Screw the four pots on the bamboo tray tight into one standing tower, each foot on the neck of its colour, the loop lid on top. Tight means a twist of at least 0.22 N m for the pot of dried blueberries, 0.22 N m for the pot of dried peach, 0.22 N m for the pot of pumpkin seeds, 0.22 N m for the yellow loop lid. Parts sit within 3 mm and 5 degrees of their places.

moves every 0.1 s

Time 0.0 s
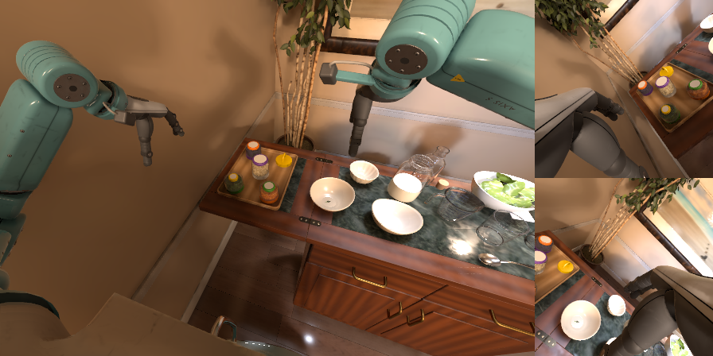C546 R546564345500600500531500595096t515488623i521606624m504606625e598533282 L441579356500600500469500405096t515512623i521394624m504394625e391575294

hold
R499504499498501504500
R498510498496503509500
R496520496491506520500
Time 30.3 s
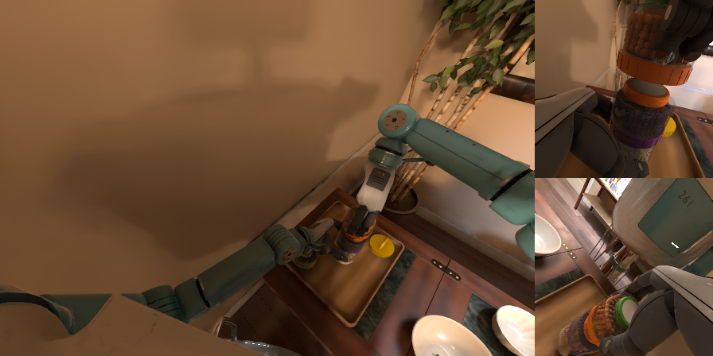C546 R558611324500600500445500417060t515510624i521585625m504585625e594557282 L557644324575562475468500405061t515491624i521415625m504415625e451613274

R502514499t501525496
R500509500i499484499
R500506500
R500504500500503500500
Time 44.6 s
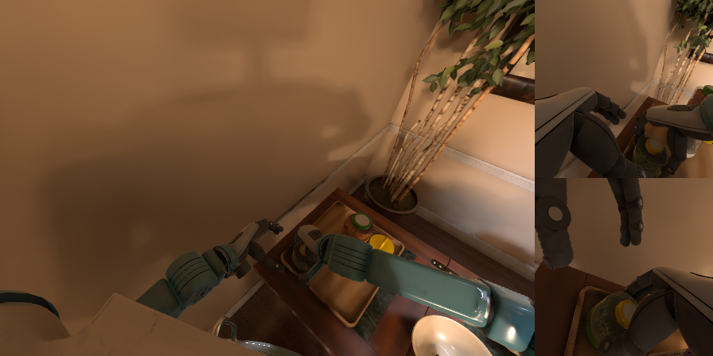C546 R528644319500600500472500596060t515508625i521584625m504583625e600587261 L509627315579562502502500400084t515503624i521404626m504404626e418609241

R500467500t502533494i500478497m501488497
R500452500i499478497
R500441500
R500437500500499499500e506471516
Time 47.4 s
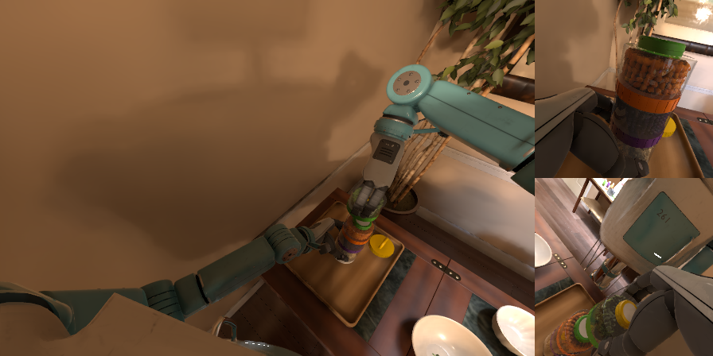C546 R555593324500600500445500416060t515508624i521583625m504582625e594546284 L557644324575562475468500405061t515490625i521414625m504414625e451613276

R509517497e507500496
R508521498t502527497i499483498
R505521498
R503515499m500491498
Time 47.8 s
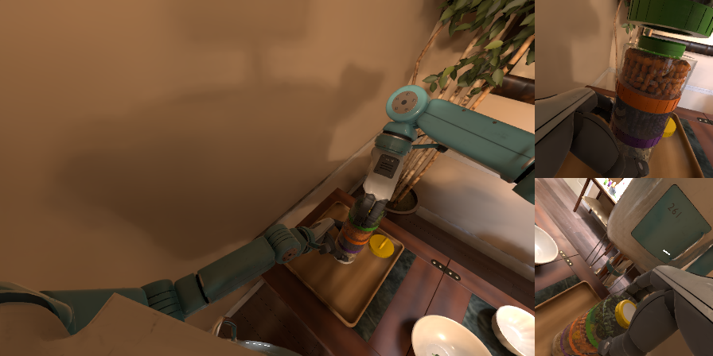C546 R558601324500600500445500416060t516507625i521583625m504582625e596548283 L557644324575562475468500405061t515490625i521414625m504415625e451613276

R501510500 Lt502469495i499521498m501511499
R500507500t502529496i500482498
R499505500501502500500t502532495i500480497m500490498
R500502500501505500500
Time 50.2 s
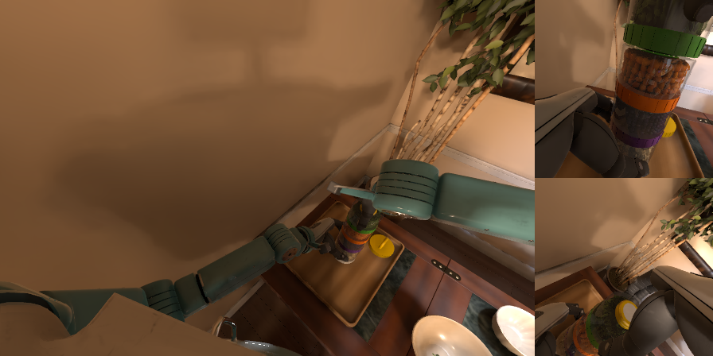C546 R559604325499600501559500581060t515507624i521583625m504582625e611554271 L557644324575562475468500405061t516490625i521414625m504414625e451613276

R501501500499514499500t504532495i499481497m500490498
R501501500499506499500
hold
R500501500
R500501500500500500500t504530496
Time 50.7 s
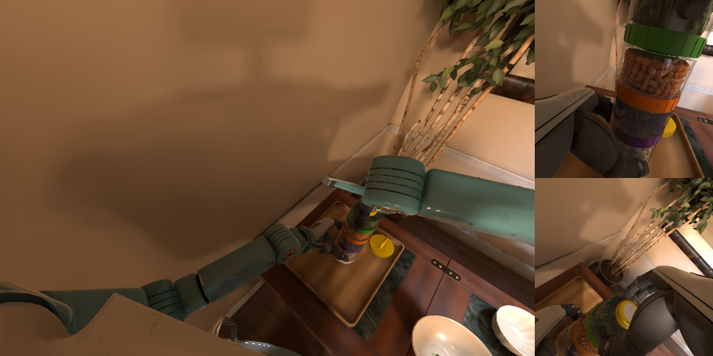C546 R559604324500600500566500575060t515507624i521583625m504582625e608555273 L557644324575562475468500405061t516490625i521414625m504414625e451613276

R500501500500501500500t502518499i500489499m500494499
R500501500500503500500t500503500i500498500m500499500
Rt500499500i500501500m500501500
R500501501500498500500t500499500i500502500m500502500
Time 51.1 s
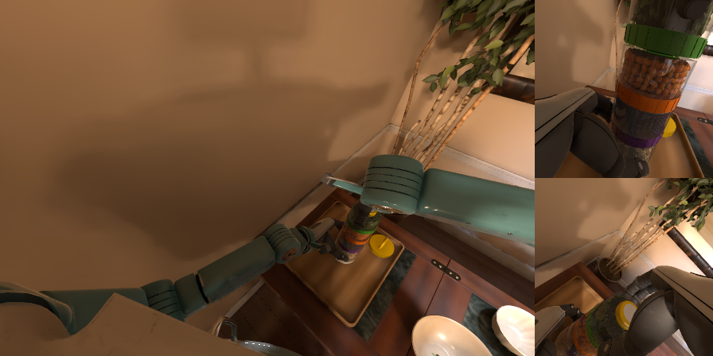C546 R559604324500600500568500574064t515505624i521584625m503583625e608556273 L557644324575562475468500405061t516490625i521414625m504414625e451613276

R500501500500490500500t501499500i500502500m500502500e507494495
R500501500500478500500t501498500i500503500m500503500
R500500500500466500500t500494500i500507500m500509500
R500500500500455500500t500494500i500507500
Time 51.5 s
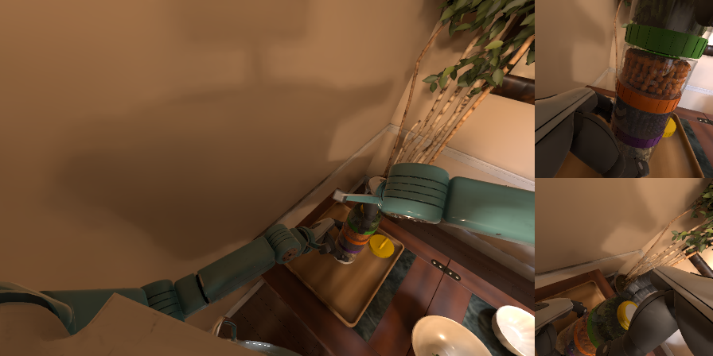C546 R559605324500600500537500593073t515501624i521589625m503589625e613553269 L557644324575562475468500405061t516490625i521414625m504414625e451613276

R500500500500448500500t500497500m501506500e529488468
R499500500500446501500t500501500
R499499500500447501500
R500499500500452501500e511482486
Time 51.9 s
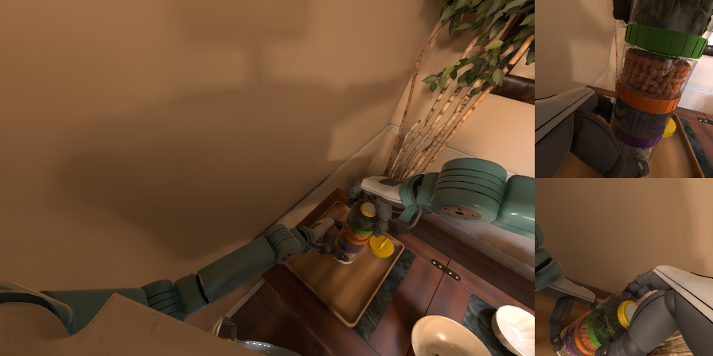C546 R558605324501600499463501593077t515500624i521592625m504592625e623549257 L557644324575562475468500405061t516490625i521414625m504415625e450613276

R500499500500456501500
R500499501500459501500
R500499501501459501500
R500499500501459501500e492505512 Lt501470495
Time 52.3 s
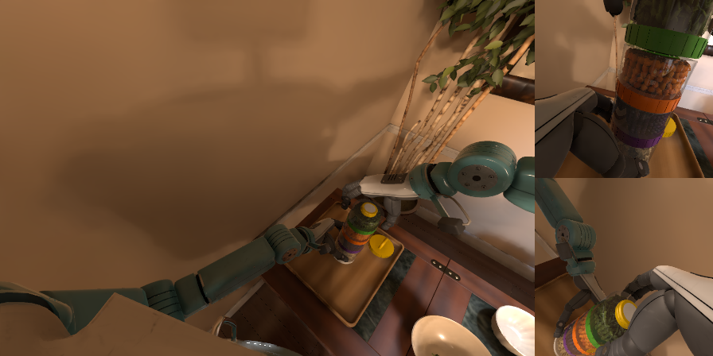C546 R558605324500600500417500556077t515500624i521592625m504592625e624545257 L557644324575562475468500405061t516491625i521414625m504415625e451613276

R499500499500455500500
R499500499500452500500
R499500499500449500500e475508530
R500500499500447500500
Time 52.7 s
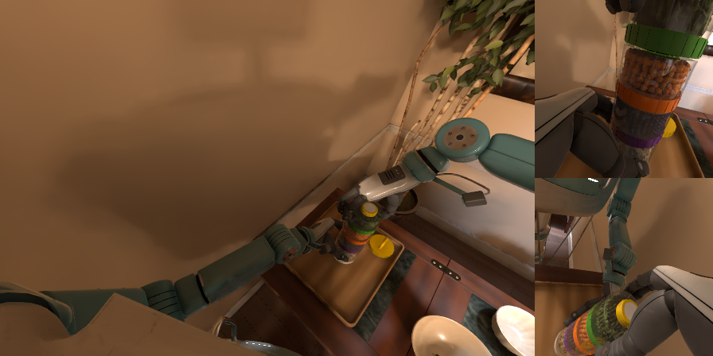C546 R558605324500600500400500491077t515500624i521592625m504592625e616549266 L557644324575562475469500405061t515491625i521414625m504415625e451613276

R500499499500445500500
R500500499500445500500
R500500500500453500500e463495527
R500500500500463499500t500502500i500498500m500498500
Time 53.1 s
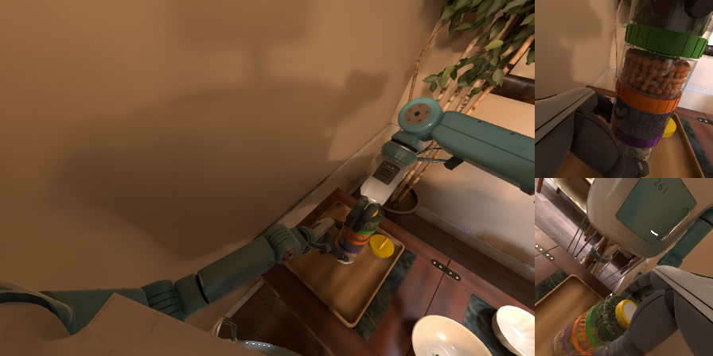C546 R558604324499600500430499428077t515500624i521592625m504592625e601549279 L557644324575562475469500405061t515491625i521414625m504415625e451613276

R501500500501478499500t500508500i500492500m500493500
R501501500501493499500t500512500i500487500m500488500
R501500500500503499500t500508500i500494500m500493500
R500500500500509499500t500506500i500497500m500499500
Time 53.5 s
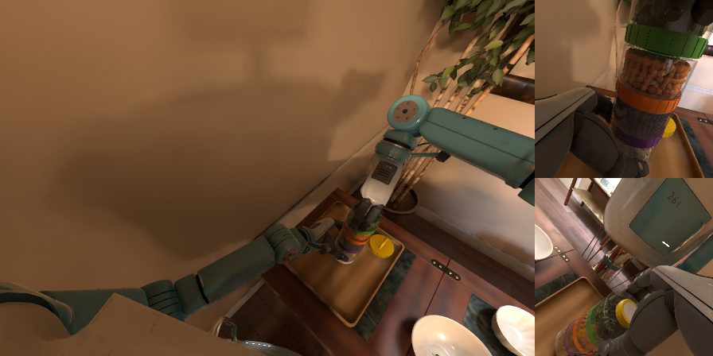C546 R558605324500600500438500422063t515506624i521585625m504584625e597549282 L557644324575562475468500405061t515491625i521414625m504415625e450613276

R500500500500519500500t501519499i500490500m500498499
R500500500500529500500t503530496i499482498m500493498
R500500500500540500500t503531496i499480498m500492499e532502476
R500500500500548500500t504533494i499476497m500488498
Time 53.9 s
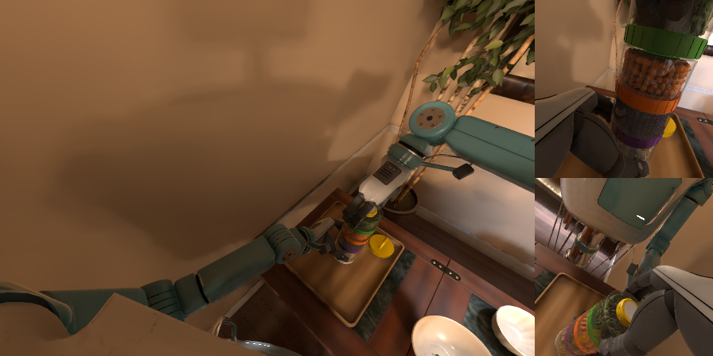C546 R558605324501600500409501458061t514509624i521585625m504584625e606550276 L557644324575562475468500405061t515491625i521414625m504415625e450613276

R500501501500552500500e537497466
R500501501500553501500
R500500501501551501500
R500500501500548501500e522487473
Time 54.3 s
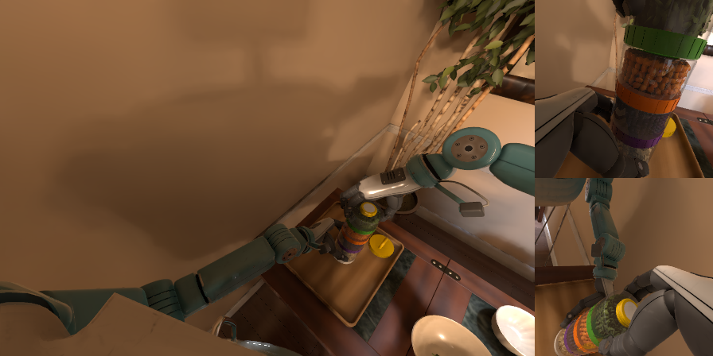C546 R558605324501600500405501530060t515509625i522584625m504583625e620548262 L557644324575562475468500405061t515491625i521414625m504415625e450613276

R500500501500545501500
R499501501500542501500t503531495i498478497m500491499
R499501500500541500500t503529495i498479497
R500501500500541500500i499480498
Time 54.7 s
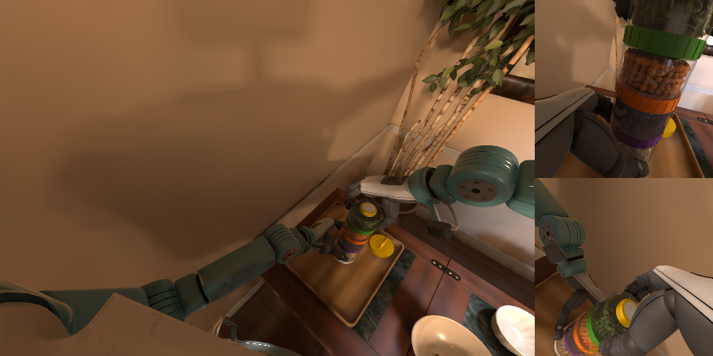C546 R558605324501600500438501578060t515509625i521584625m504583625e624542257 L557644324575562475468500405061t515491625i521414625m504415625e450613276

R500501501500542500500t503528496m501492499
R501501502500544501500i499481498
R501501502500547501500
R501501502500547500500
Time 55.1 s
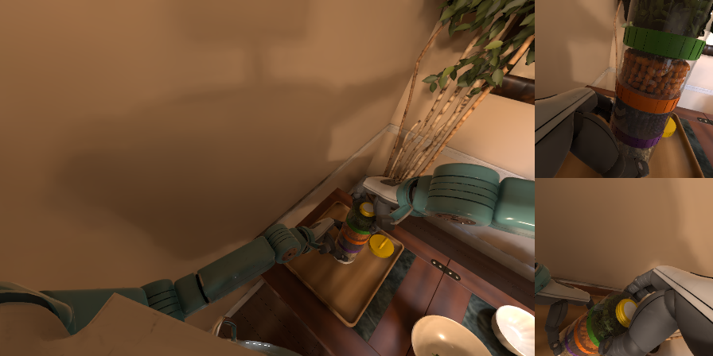C546 R558605324499600500496500600060t515509625i521584625m504583625e622545259 L557644324575562475468500405061t515491625i521414625m504415625e450613276

R500500502500542499500
R501500501500535499500
R501501501500529500500t504530495i499480497m500491498
R501500501500524500500
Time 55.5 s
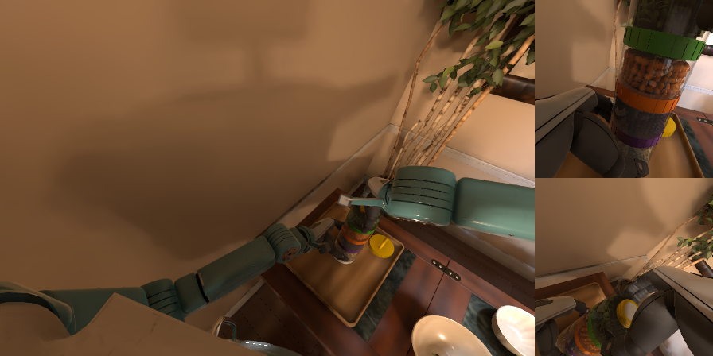C546 R558605324499600500541500591060t512509624i522584625m504583625e615549268 L557644324574562475468500405061t515490625i521414625m505414625e450613277

R501500501500519499500
R502500501500513499500t509530495 Lt503469494
R502500501500507500500
Li499523497m500512498
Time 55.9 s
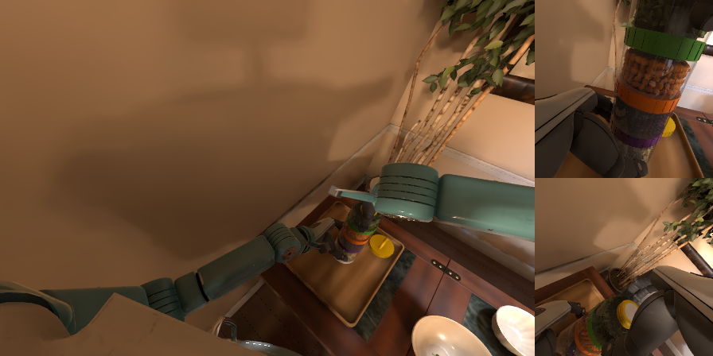C546 R559605324499600500554500584060t511508624i522583625m504583625e612550271 L557644324574562474468499405061t514490624i521414626m505414626e450613277

Rt511530496i498482498m500492499
hold
Rt509525497i498485498m500493499
Rt503510500i499494500m500497500
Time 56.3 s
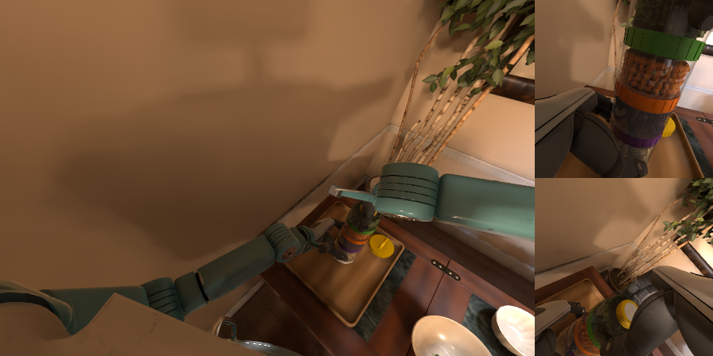C546 R559605324499600500554500584061t513508624i522584625m504583625e612550271 L557644324574562474467500405061t514490624i521414625m505414626e450613277

R500500500500501499500t499500500i501500500m500501500 Lt504471495i499522497
Rt499499500i500501500
R500500500500500500500t500499500i500502500m500502500
R500498500t501499500i499503500m500503500e499496501
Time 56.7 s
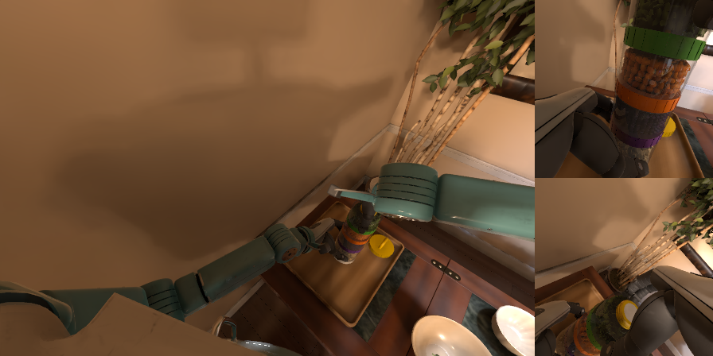C546 R559605324500600500554500584065t511505624i522585625m504585625e611550271 L557644324574562475468500405061t515490624i521414625m505414625e450613277

R500495500t501497500i500505500m500505500e500494501 Lt503471495i499521498m500511499
R499489500500496500500t503491500i500509500m500510500 Li499520498
R500483500500490500500t504490500i500509500m500510500
R501468500500480500500t503494500m500507500
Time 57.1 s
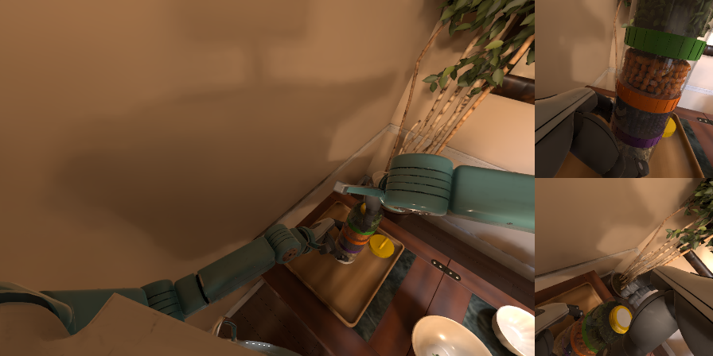C546 R559599324500600500545500589084t514496624i522595625m504595625e613547270 L557644324575562475468500405061t516490624i521414625m505414626e451613276

R504453500500472500500t502499500i499503500
R516453502500468500500
R531464504499467500500t500502500e529481459
R546480506499467500500t500501500e529492453
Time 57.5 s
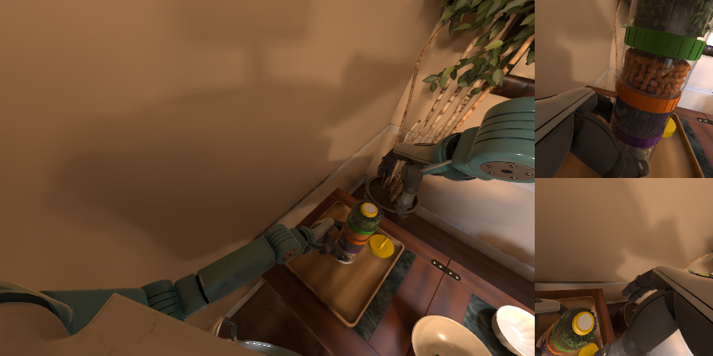C546 R567582326500600500501500600085t515497624i521597625m504596625e623538258 L557644324575562475468500405061t516490624i521414625m504414626e451613276

R554493507500466500500e524502455
R550511506501467500500e517510464
R540528505501467500500e509515478
R524545503500466500500e502520494
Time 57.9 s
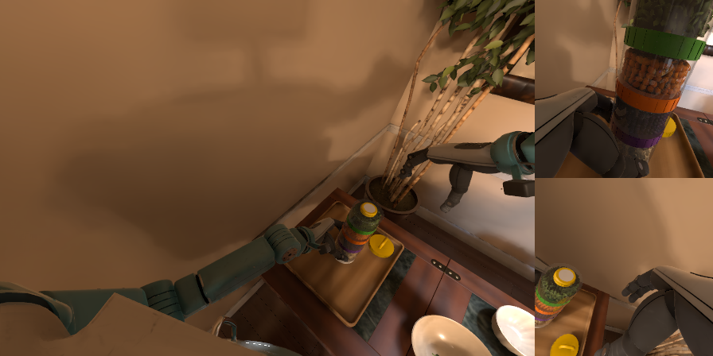C546 R586589328500600500456500590084t515497624i521597625m504596625e631541243 L557644324575562475468500405061t516490624i521414625m504414626e450613276

R511556502500465500500
R502562501500464499500
R500562500501463499500
R499561499501464500500
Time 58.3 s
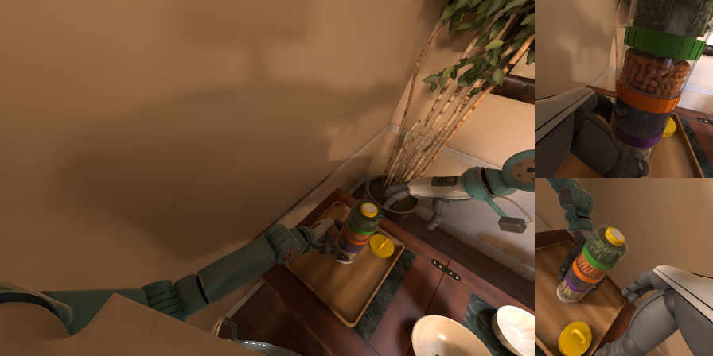C546 R587614328500600500417500556084t515497624i521597625m504596625e627553248 L557644324575562475468500405061t516490624i521414625m504414626e451613276

R499558500501466500500 Lt503472496
R499548500501471499500
R500534500501479499500
R500519500500488499500
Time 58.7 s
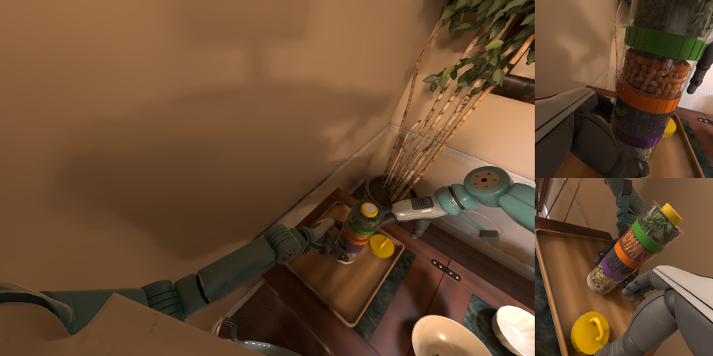C546 R587632328499600500403499523084t515497624i521597625m504596625e619564257 L557644324575562475468500405061t516491624i521414625m504415626e451613276

hold
Lt502471495
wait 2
R501500500
Rt500502500i500499500m500499500
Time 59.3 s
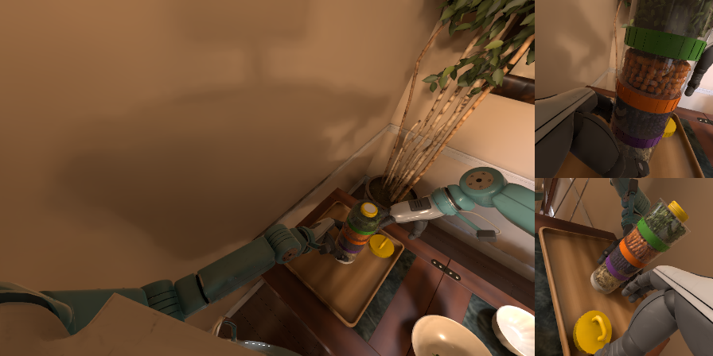C546 R587633328500600500402500521084t515497624i521597625m504596625e617565259 L557644324575562475468500405061t516491624i521414625m504415626e451613276

R501509500e498501502
R500520500t500510501i500494501m500496500e494506504
R500531500t500503500i500497500e489513505
R499538500t500506500i500497500m500498500e485519506
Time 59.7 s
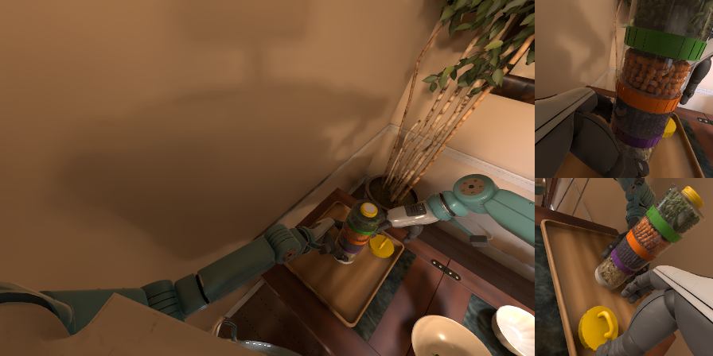C546 R587640328500600500402500521075t515504625i521592626m504593625e615568260 L557644324575562475468500405061t516491624i521414625m504415626e451613276

R500535500t500498499i500502499e485518506
R500527500t500502500i500499500m500498500e487513505
R500515500t500511500i500493500m500494500
Rt500504500i500497500m500497500
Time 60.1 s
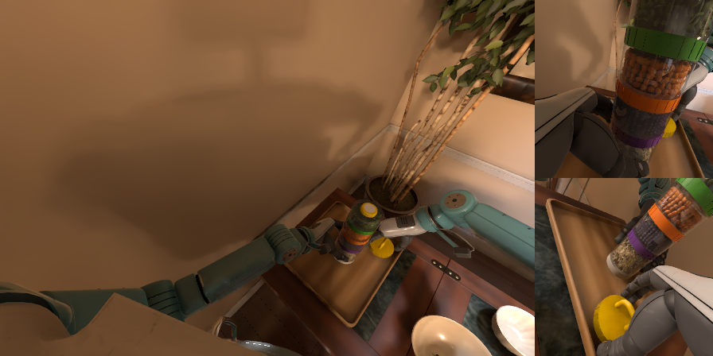C546 R587652328500600500402500521070t515506625i521591626m504591625e610574263 L557644324575562475468500405061t516491624i521414625m504415626e451613276

Rt500504500i500493500m500493500
Rt500499500i501500500m500493500
R501501500t501513499i500492500m500496500
Rt501526497i499485500m500495500
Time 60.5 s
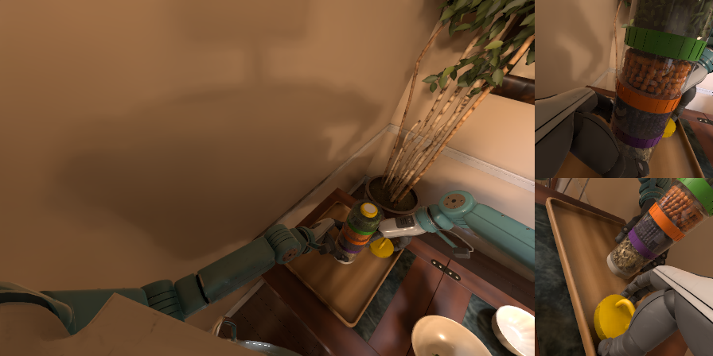C546 R587652328500600500402500521064t515509624i521587626m504587625e610574263 L557644324575562475468500405061t516491624i521414625m504415626e451613276

Rt502534494i499480498m500492499
R500498500t502531494m500491499
R500489500t502532493i499477497m500488498
R500475500
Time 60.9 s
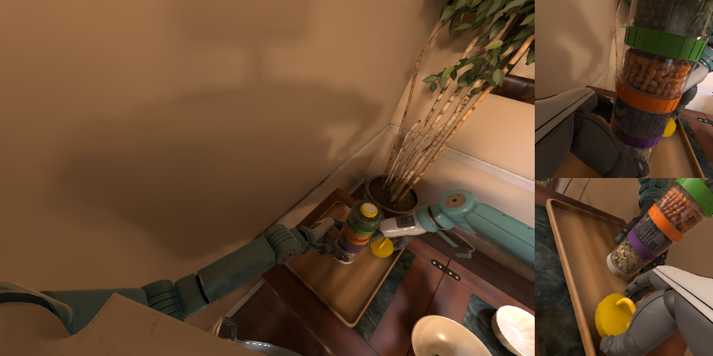C546 R587650328500600500402500521060t515512624i521587625m504587625e611573262 L557644324575562475468500405061t516491624i521414625m504415626e451613276

R500457500
R500444500
R500436501t503530494i500479498m501490499e520468492
R499434500t503529494i500480498e517467494
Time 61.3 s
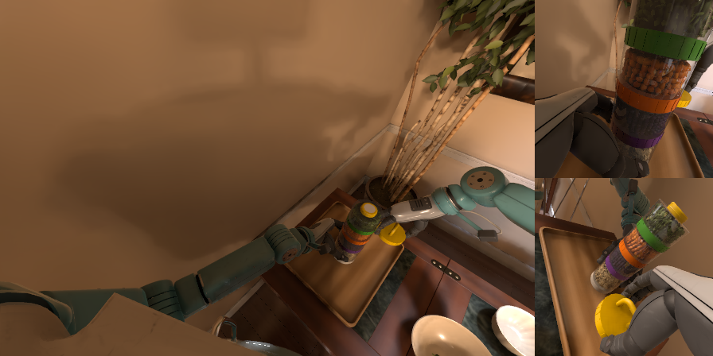C546 R587629328500600500402500521060t515512624i521587625m504587625e619563258 L557644324575562475468500405061t516491624i521414625m504415626e450613276

R498433500500497501500t503528495e511470498
R495434500500491501500t502527495i499481498e504472504
R488438499500478500500m500491499e493473518
R477445498499465500500t502526495e481476529
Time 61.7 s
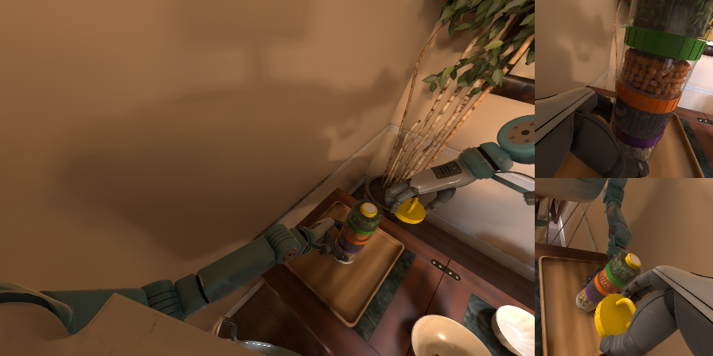C546 R585602328500600501400500507060t515512624i521587625m504587625e621551260 L557644324575562475468500405061t516491624i521414625m504415626e450613276

R464455497499459500500e472480536
R454466496499458500500e465484539
R447478496500460500500e461489537
R448489496500464500500e460494533
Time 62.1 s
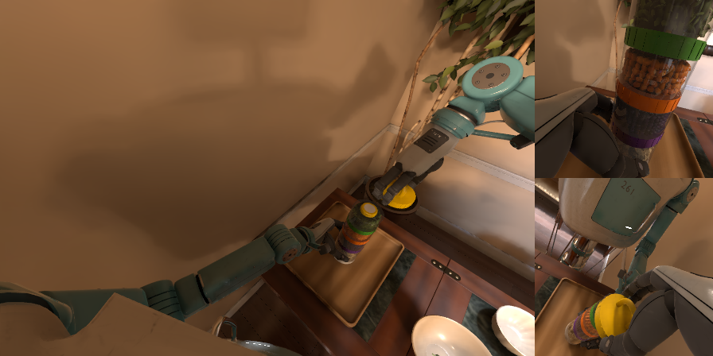C546 R568587326500600500413500451061t515511624i521587625m504586625e608544275 L557644324575562475468500405061t516491624i521414625m504415626e451613276

R459496496500472500500t502526496i499482499e467498524
R474499497499481500500e477498514
R488500499
hold
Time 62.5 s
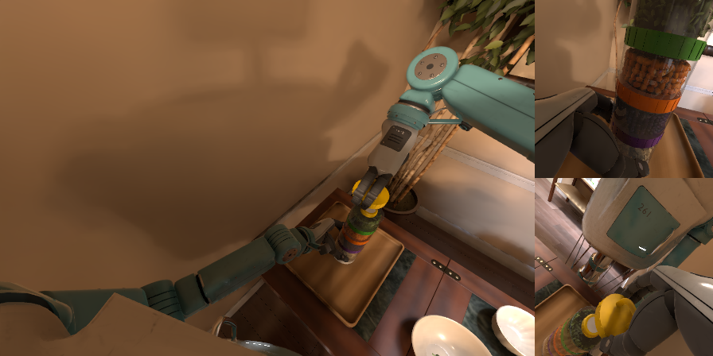C546 R555585325500600500431500427061t515511624i521587625m504586625e597543282 L557644324575562475468500405061t516491624i521414625m504415626e451613276

R500500500500500500500t502527495
hold
Rt503528495i499481498m500491499
R503504499t503529495i499480498
R507509498
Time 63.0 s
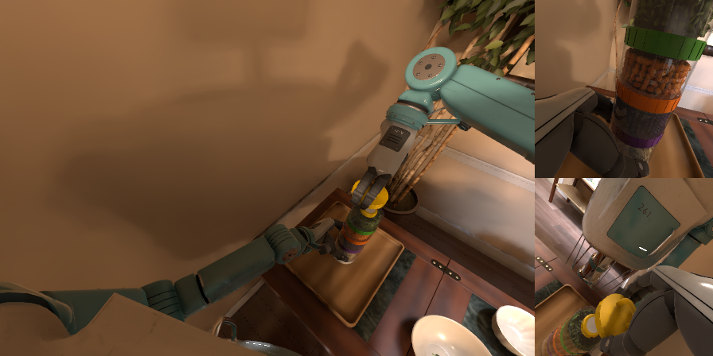C546 R556586325500600500431500427060t515511624i521587625m504586625e598543282 L557644324575562475468500405061t516491624i521414625m504415626e451613276

R509516497t502529495
R508521497
R506521498
R503516499
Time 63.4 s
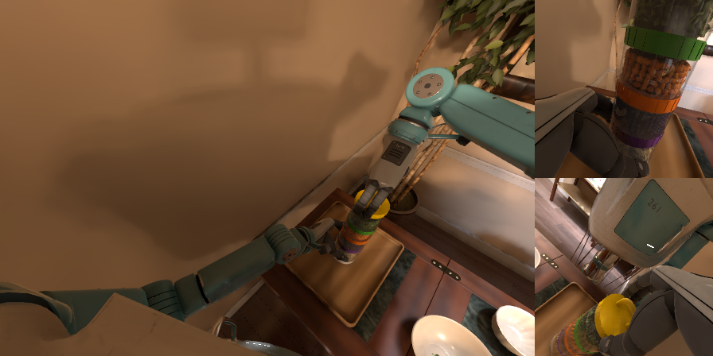C546 R559594324500600500431500427060t516511624i521587625m504586625e600547281 L557644324575562475468500405061t516491624i521414625m504415626e451613276

R501510500
R500507500
R500505500500502500500
R500503500500505500500
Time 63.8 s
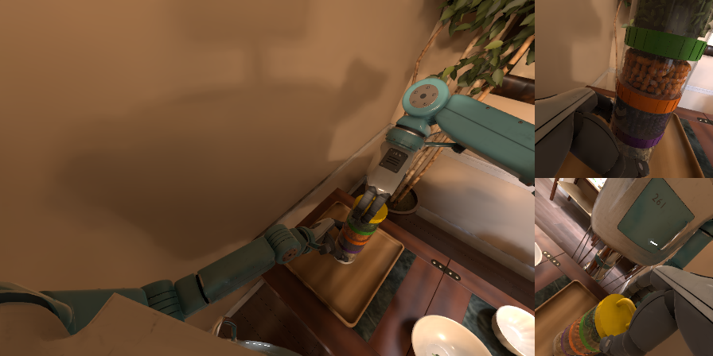C546 R559597324500600500431500428060t515511624i521587625m504586625e600549280 L557644324575562475468500405061t516491624i521414625m504415626e451613276

R500501500500515500500
R499501500501527500500e522501485
R500501500501541500500
R500501500500552500500
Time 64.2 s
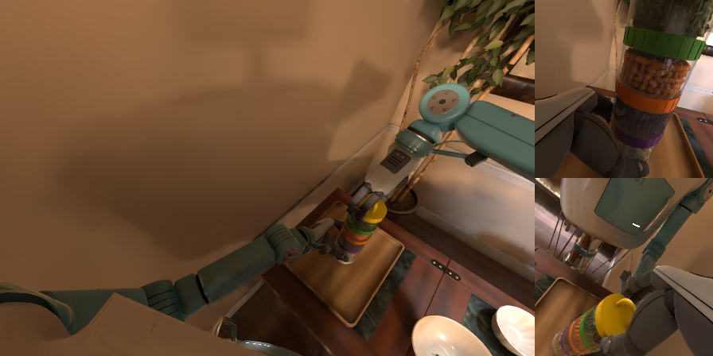C546 R559597324500600500410501457060t515511624i521587625m504586625e608550274 L557644324575562475468500405061t516491624i521414625m504415626e451613276

R500502501500558500500e538499462
R500502501500559500500
R500501500500556501500
R500502500500551501500
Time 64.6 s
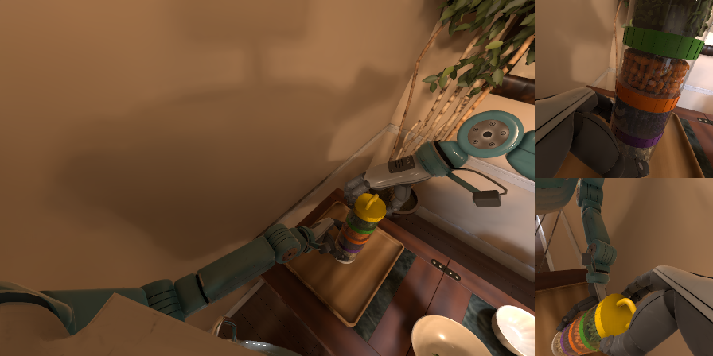C546 R559597324501600500406501535060t515511624i521587625m504586625e622548260 L557644325575562475468500405061t516491624i521414625m504415626e451613276

R500502501500547500500
R500502501500545500500t502528495i500481498
R500502501501544500500
R500502501500546500500
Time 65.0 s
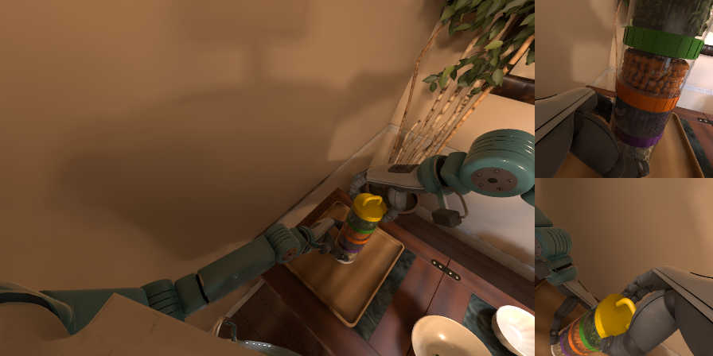C546 R559597324500600500447500585060t515511624i522586625m504586625e625545255 L557644324575562475468500405061t516491624i521414625m504415626e451613276

R500502501500550500500
R500502502500554500500
R500502502501557500500
R501502502501557499500
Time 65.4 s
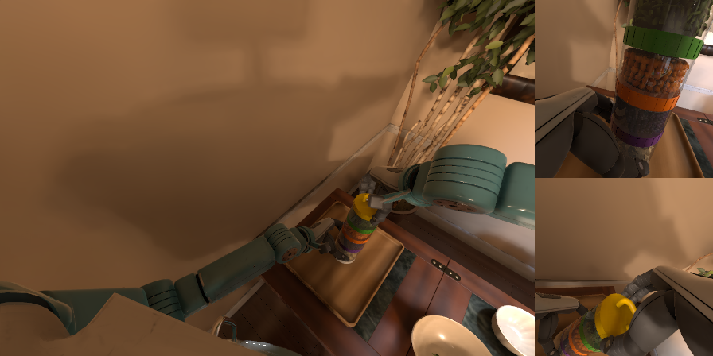C546 R559597324499600500518501598060t515511624i522586625m504586625e619548264 L557644325575562475468500405061t516490624i521414625m504415626e451613276

R501502501500552499500t503527496i499482499
R501502501500544499500e470500529
R501502500500533499500e478490521
R501501500500521499500e485488514 Lt500472495
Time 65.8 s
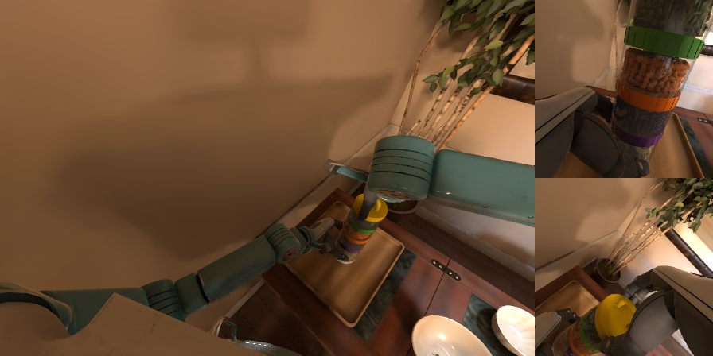C546 R559597325500600500572500570061t514511624i522586625m504586625e607548275 L557644324575562475468500405061t516490624i521414625m504415626e451613276

R501501500500510499500t504529495
hold
R501501501500501500500t504530494i498481498
hold
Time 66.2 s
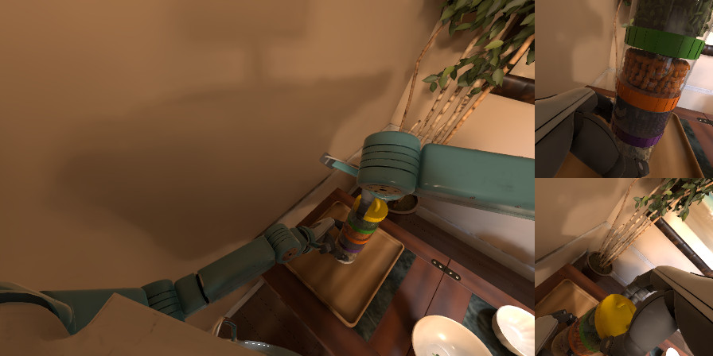C546 R559597325500600500577500563060t515511624i521586625m504586625e605547277 L557644324575562475468500405061t516490624i521414625m504415626e451613276

Rt503528496i499483499
R501502500500502500500t501512499i500492500m500496500
R501502500500504500500t500499500i501500500m501500500e498495502
R501501501500501500500t500499500i501501500m500501500e499492501
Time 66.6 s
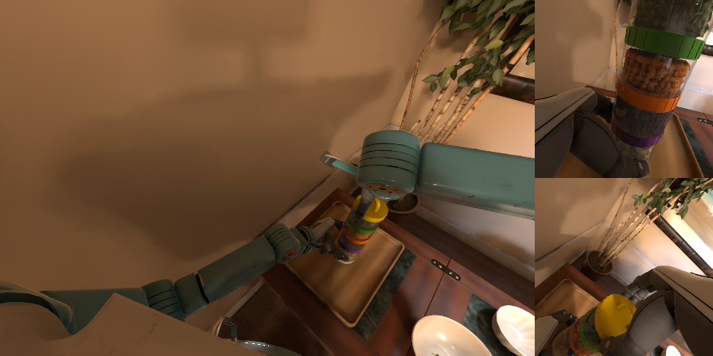C546 R559597325499600500579500561062t515509624i521586625m504586625e605546277 L557644324575562475468500405061t516491624i521414625m504415626e451613276

R500501501500496499500t500499500i500502500m500502500e503489499
R500501500500486500500t500499500i500503500m500503500e510490493
R500501500500474500500t500498500i500504500m500505500
R501500500500461500500t500492500i500507500m500507500
